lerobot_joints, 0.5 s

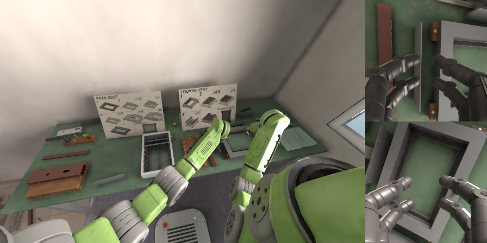R joints 41 -9 47 91 131 133 -111, 437 -502 139, 30 -25 -92, -90 -39 -19, 36, tips 18 -26 147, 18 26 147, -18 26 147, -18 -26 147. L joints -53 26 34 42 148 90 -60, 496 -312 82, 34 -29 -89, 0 -95 31, 18, tips 18 17 147, 18 -17 147, -18 -17 147, -18 17 146. Torso joints 748. Base. Camera 110 -17 742, 64 -12 -76, -18 -98 0
{"right_j1.pos": 40.5, "right_j2.pos": -9.2, "right_j3.pos": 47.4, "right_j4.pos": 90.5, "right_j5.pos": 131.2, "right_j6.pos": 133.1, "right_j7.pos": -111.2, "right_grip.pos": 28, "right_thumb_x.pos": 18.4, "right_thumb_y.pos": -26.0, "right_thumb_z.pos": 146.6, "right_index_x.pos": 18.4, "right_index_y.pos": 25.6, "right_index_z.pos": 146.5, "right_middle_x.pos": -18.4, "right_middle_y.pos": 25.6, "right_middle_z.pos": 146.5, "right_ring_x.pos": -18.4, "right_ring_y.pos": -25.6, "right_ring_z.pos": 146.5, "left_j1.pos": -53.0, "left_j2.pos": 26.2, "left_j3.pos": 33.8, "left_j4.pos": 41.7, "left_j5.pos": 147.8, "left_j6.pos": 89.8, "left_j7.pos": -60.1, "left_grip.pos": 14, "left_thumb_x.pos": 18.4, "left_thumb_y.pos": 16.9, "left_thumb_z.pos": 146.8, "left_index_x.pos": 18.4, "left_index_y.pos": -16.6, "left_index_z.pos": 146.5, "left_middle_x.pos": -18.4, "left_middle_y.pos": -17.1, "left_middle_z.pos": 147.0, "left_ring_x.pos": -18.4, "left_ring_y.pos": 16.8, "left_ring_z.pos": 146.2, "t1.pos": 748.5, "forward.pos": 0.0, "left.pos": 0.0, "turn_left.pos": 0.0}

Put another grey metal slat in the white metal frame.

{"right_j1.pos": 40.4, "right_j2.pos": -9.2, "right_j3.pos": 47.5, "right_j4.pos": 90.5, "right_j5.pos": 131.0, "right_j6.pos": 133.2, "right_j7.pos": -111.2, "right_grip.pos": 28, "right_thumb_x.pos": 18.4, "right_thumb_y.pos": -25.9, "right_thumb_z.pos": 147.1, "right_index_x.pos": 18.4, "right_index_y.pos": 25.7, "right_index_z.pos": 146.9, "right_middle_x.pos": -18.4, "right_middle_y.pos": 25.7, "right_middle_z.pos": 146.9, "right_ring_x.pos": -18.4, "right_ring_y.pos": -25.7, "right_ring_z.pos": 146.9, "left_j1.pos": -52.9, "left_j2.pos": 26.3, "left_j3.pos": 32.9, "left_j4.pos": 41.5, "left_j5.pos": 148.3, "left_j6.pos": 88.6, "left_j7.pos": -59.6, "left_grip.pos": 14, "left_thumb_x.pos": 18.4, "left_thumb_y.pos": 17.0, "left_thumb_z.pos": 146.8, "left_index_x.pos": 18.4, "left_index_y.pos": -17.2, "left_index_z.pos": 146.5, "left_middle_x.pos": -18.4, "left_middle_y.pos": -17.2, "left_middle_z.pos": 146.9, "left_ring_x.pos": -18.4, "left_ring_y.pos": 17.6, "left_ring_z.pos": 146.2, "t1.pos": 748.5, "forward.pos": 0.0, "left.pos": 0.1, "turn_left.pos": 0.0}
